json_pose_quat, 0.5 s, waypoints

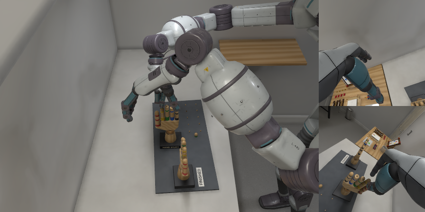R 746 -123 288, 3 1 -100, 16 99 2, 9, tips 21 37 153, 23 80 155, 9 53 87. L 806 205 568, 0 0 -100, -100 0 0, 119, tips 22 14 152, 30 -130 154, 6 -130 154. Base. Camera 841 861 1215, -6 -72 -69, -99 14 -5
{"right": {"position": [0.746, -0.123, 0.288], "rotation": [0.013, 0.079, 0.997, 0.007], "gripper": 0.009, "thumb": [0.021, 0.037, 0.153], "index": [0.023, 0.080, 0.155], "middle": [0.009, 0.053, 0.087]}, "left": {"position": [0.806, 0.205, 0.568], "rotation": [0.002, -0.706, 0.708, 0.001], "gripper": 0.119, "thumb": [0.022, 0.014, 0.152], "index": [0.030, -0.130, 0.154], "middle": [0.006, -0.130, 0.154]}, "base": [0.000, 0.000, 0.000]}

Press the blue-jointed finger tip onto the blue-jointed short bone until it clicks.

{"right": {"position": [0.718, -0.197, 0.276], "rotation": [0.010, 0.084, 0.996, 0.006], "gripper": 0.014, "thumb": [0.021, 0.034, 0.153], "index": [0.023, 0.082, 0.154], "middle": [0.009, 0.054, 0.092]}, "left": {"position": [0.805, 0.205, 0.567]}}
